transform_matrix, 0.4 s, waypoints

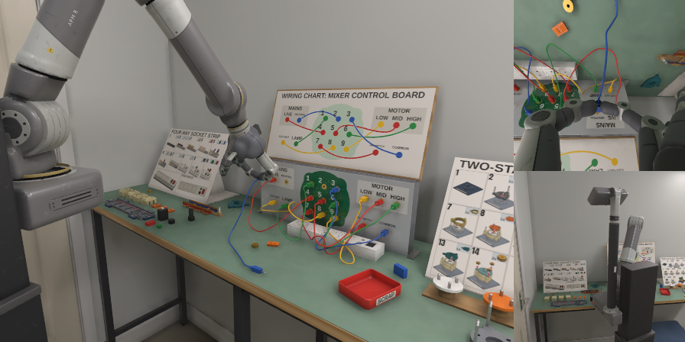R 509 -333 176, 51 -12 -85, 30 95 5, 4, tips 0 -16 159, 30 126 155, 0 12 161, -30 126 156. Base. Camera -404 -715 416, 90 39 -22, 39 -92 -1
matrix: -0.803 0.302 0.514 0.509 0.284 0.952 -0.115 -0.333 -0.524 0.054 -0.850 0.176; gripper: 0.004; thumb: 0.000 -0.016 0.159; index: 0.030 0.126 0.155; middle: 0.000 0.012 0.161; ring: -0.030 0.126 0.156
base: 0.000 0.000 0.000

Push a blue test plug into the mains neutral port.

matrix: -0.805 0.291 0.517 0.563 0.271 0.956 -0.116 -0.348 -0.528 0.047 -0.848 0.143; gripper: 0.000; thumb: 0.000 -0.001 0.149; index: 0.030 0.126 0.156; middle: 0.000 -0.010 0.147; ring: -0.030 0.126 0.155
base: 0.000 0.000 0.001
